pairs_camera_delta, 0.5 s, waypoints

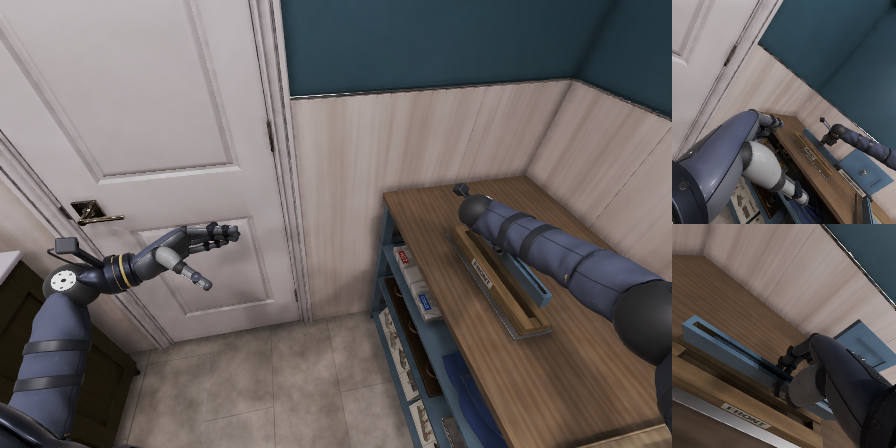R 426 63 736, 24 66 71, 95 -32 -3, 14, tips 15 31 124, 24 59 126, 6 60 125, -10 43 56, -22 42 51. L -211 57 536, 97 24 3, -17 76 -63, 96, tips 15 12 123, 21 -106 124, 4 -106 125, -13 -107 122, -28 -104 102. Base. Head 16 43. Camera 666, 0 -73 -68

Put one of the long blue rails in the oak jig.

R: position x=-1 y=+15 z=+16 rotation rx=+0.1 ry=+0.8 rz=+0.1 grip=-13 thumb thumb_x=+2 thumb_y=+21 thumb_z=-7 index index_x=-2 index_y=-13 index_z=-5 middle middle_x=-1 middle_y=-8 middle_z=-3 ring ring_x=+0 ring_y=+0 ring_z=+0 little little_x=+0 little_y=+0 little_z=+0 | L: position x=+1 y=+0 z=-1 rotation rx=+0.1 ry=+0.0 rz=+0.0
